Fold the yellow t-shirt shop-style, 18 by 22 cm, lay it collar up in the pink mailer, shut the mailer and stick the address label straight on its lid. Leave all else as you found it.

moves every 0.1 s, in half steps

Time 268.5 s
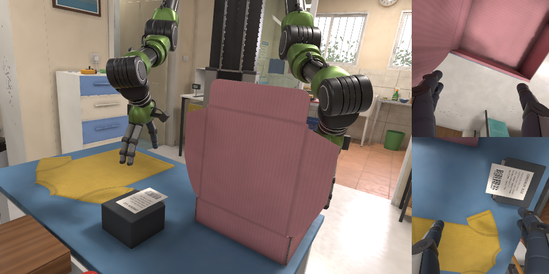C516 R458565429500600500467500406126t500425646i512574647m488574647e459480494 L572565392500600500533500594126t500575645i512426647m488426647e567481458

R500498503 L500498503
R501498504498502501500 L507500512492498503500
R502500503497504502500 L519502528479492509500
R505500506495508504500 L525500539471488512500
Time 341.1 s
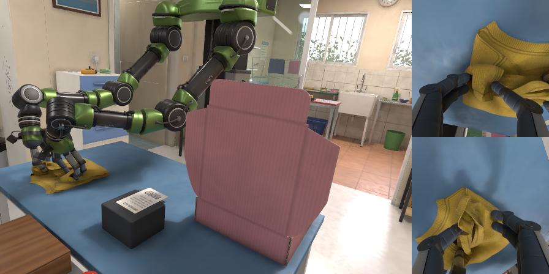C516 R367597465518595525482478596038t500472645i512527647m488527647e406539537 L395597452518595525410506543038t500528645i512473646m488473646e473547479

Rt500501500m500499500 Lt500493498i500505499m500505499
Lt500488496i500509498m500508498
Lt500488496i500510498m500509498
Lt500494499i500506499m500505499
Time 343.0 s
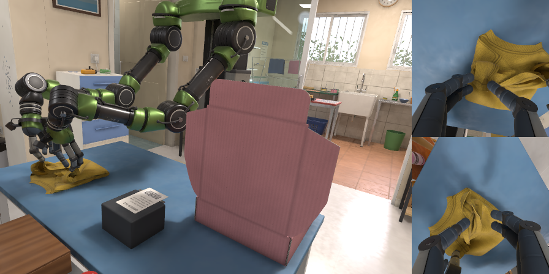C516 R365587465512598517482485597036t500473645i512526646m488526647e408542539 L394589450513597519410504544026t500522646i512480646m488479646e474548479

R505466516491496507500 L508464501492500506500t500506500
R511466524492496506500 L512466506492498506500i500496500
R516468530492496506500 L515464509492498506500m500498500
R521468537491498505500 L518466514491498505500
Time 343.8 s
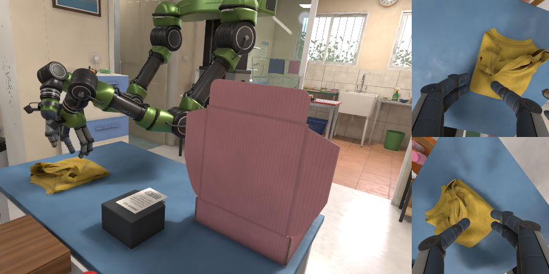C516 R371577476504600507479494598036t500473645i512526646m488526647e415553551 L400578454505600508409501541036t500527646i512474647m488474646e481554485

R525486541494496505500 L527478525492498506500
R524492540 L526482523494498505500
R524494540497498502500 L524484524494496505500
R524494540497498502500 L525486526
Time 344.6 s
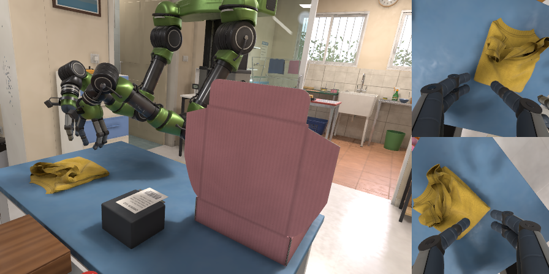C516 R378575489500600502475498597036t500473645i512526646m488526647e423561562 L408573463501600502408500538036t500527646i512474647m488474646e489560492

R518498526 L518496519
R514498522498498501500 L515496516498498501500
R512500519 L513498513
L507498509
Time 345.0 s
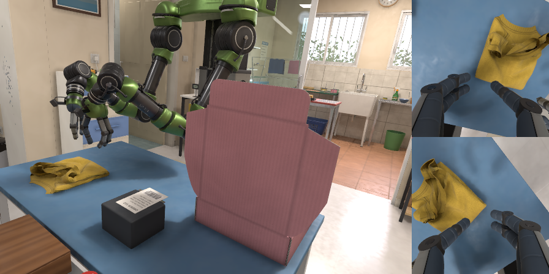C516 R381575493500600501475499597036t500473645i512526646m488526647e425563565 L410573465500600501407499537036t500527646i512474647m488474646e491562494

hold
hold
hold
Rm500499500 L503500490491504502500t500504500i500496500m500496500
R504500502500502500500t500501500i500499500 L502502480484510505500t500513500i500487500m500488500
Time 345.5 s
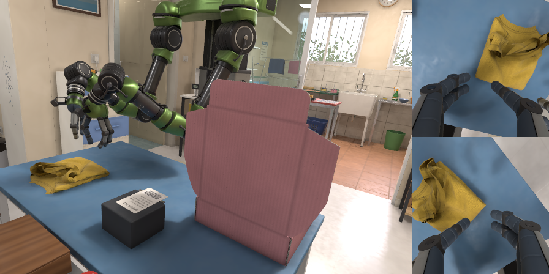C516 R381575493500600501475499597036t500473645i512526646m488526647e425563566 L411573465499600498408500538040t500529646i512473647m488472646e492562494

L504504469477518506500t500516500i500483500m500484500
R504502502500504500500 L502504460469524506500t500513500
R502502503 L500502452462528507500m500492500
R502502503500504500500 L500500444458532508500
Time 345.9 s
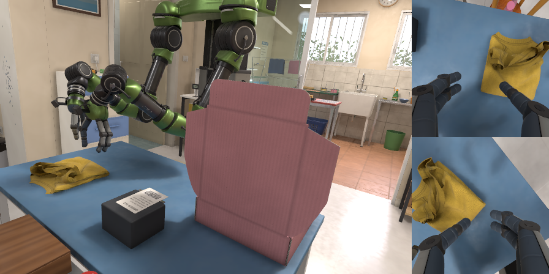C516 R381576493500600501476499597034t500474645i512525646m488525647e426564566 L410574457494598480414505551069t500543646i512458647m488458647e493563495

R502502503498504501500 L500496439451538508500
R502504503498506501500 L498492436445544508500
R504504502500506500500 L495486435441546506500
R504504502500506500500 L492480438440548504500
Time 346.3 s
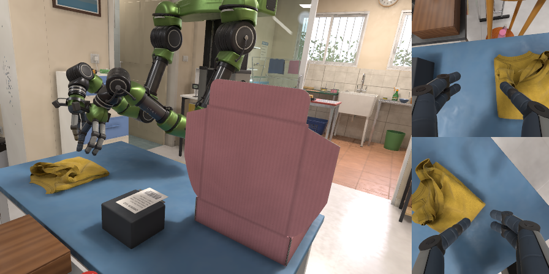C516 R381576494500600501480499598034t500474645i512525646m488525647e427564567 L410572445481586453429521567070t500544646i512457647m488457647e496564496

R505506503499506498500 L491476443438550503500
R505506503499506498500 L489474450437550501500
R505506503500508500500 L487470457438550498500
R504506502500508500500 L486466466438550495500
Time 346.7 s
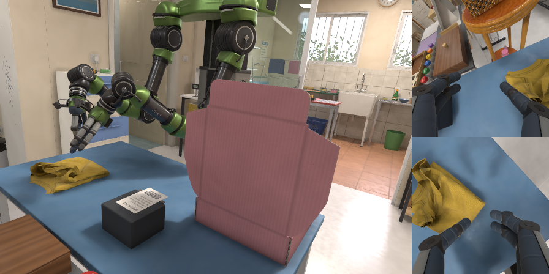C516 R382578494500600500484500599034t500474645i512525646m488525647e428565568 L407567436464565433451548573070t500544646i512457647m488457647e500565498

R504508502498508501500 L483466472438552493500
R504508502498508501500 L482466481437552491500
R504508502500508500500 L480466490437552491500
R504508502500508500500 L479468499437552488500
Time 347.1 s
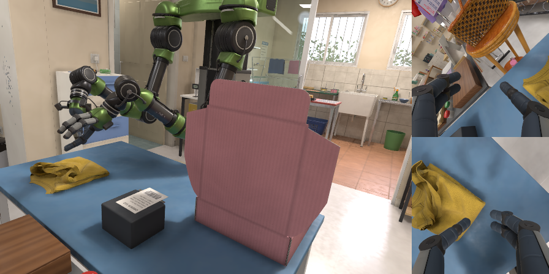C516 R382579494500600500489500599034t500474645i512525646m488525647e429565569 L403561432444541427476576561070t500544646i512457647m488457647e503567500

R504508502500506500500 L477468506438552485500
R505508503500506500500 L479472512438552483500
R504508502500508500500 L478476520437552481500
R506508501500508500500 L478482527438552480500
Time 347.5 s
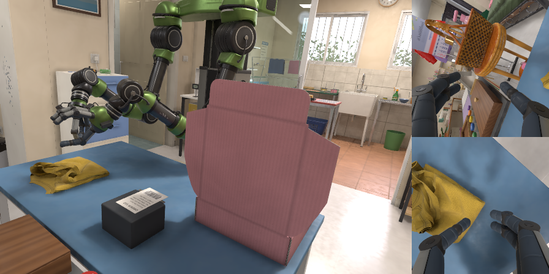C516 R383581494500600500493500600034t500474645i512525646m488525647e430566570 L398556434426522437500595532070t500544646i512457647m488457647e506567502

R504508499500508500500 L479486534437550478500
R504508499500508500500 L480490539437550475500
R503508500498508501500 L481496543438550473500
R504508499498508501500 L482502545438550473500
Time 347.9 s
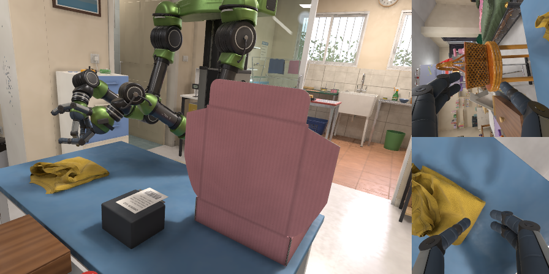C516 R383583494500600500498500600034t500474645i512525646m488525647e431566571 L394554441412514455519598492070t500544646i512457647m488457647e508568504

R506510501 L483508546438550470500
R504510499500504500500 L485514550438550467500
R504510499500504500500 L488520550439548464500
R504508499500504500500 L491526550439548464500
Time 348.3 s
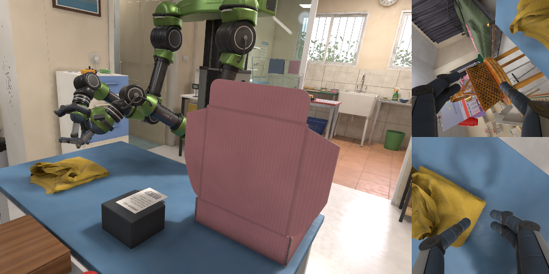C516 R384585494500600500501500600034t500474645i512525646m488525647e432567572 L391557450405520477529582450070t500544646i512457647m488457647e510568505

R504508499500504500500 L494530548438546463500
R506510498500504500500 L496532544436546461500
R506510498500504500500 L499536541438544460500
R506510498500504500500 L502540539438544457500
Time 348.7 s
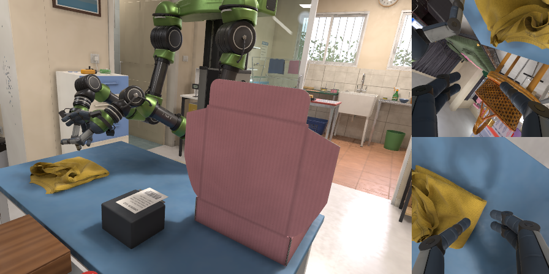C516 R385586493500600500503500600034t500474645i512525646m488525647e433567573 L390564458407537493526550417070t500544646i512457647m488457647e510569507

R505510496500504500500 L504542535439542454500
R505510496500504500500 L508542529439542454500
R505510496500504500500 L511540524437540453500
R506510498500504500500 L515538519439538451500
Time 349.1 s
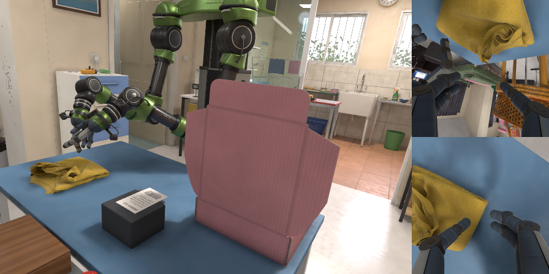C516 R385588492500600500506500600034t500474645i512525646m488525647e434567573 L392572463420560496511509401070t500544646i512457647m488457647e510569508

R508510497500504500500 L515536513438538450500
R508510497 L518532506438536450500
R505508496498504501500 L520526502436536448500
R505508496 L520520497438532447500
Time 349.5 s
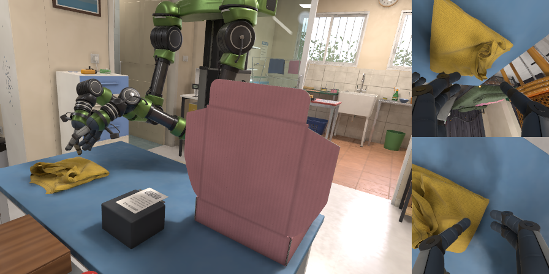C516 R386590492500600500508500600034t500474645i512525646m488525647e435567574 L395578464441579485486472405070t500544646i512457647m488457647e509569509

R503506498 L519514495443528450500
R503506498500502500500 L517508492449524454500
R503504498 L515502490454522460500
R506504498500502500500 L514498492460518465500
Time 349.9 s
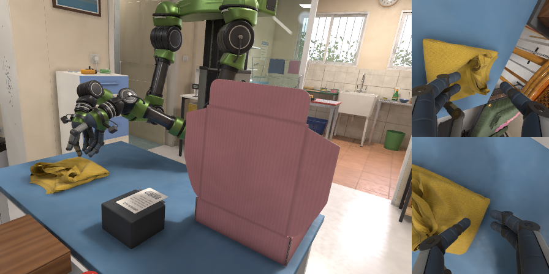C516 R386591491500600500509500600034t500474645i512525646m488525647e435567574 L398580462458585469465453419070t500544646i512457647m488457647e508568509

R504504499500502500500 L512496493468514472500
R504502499 L511494494474510477500
L508496497483506485500
R502500499
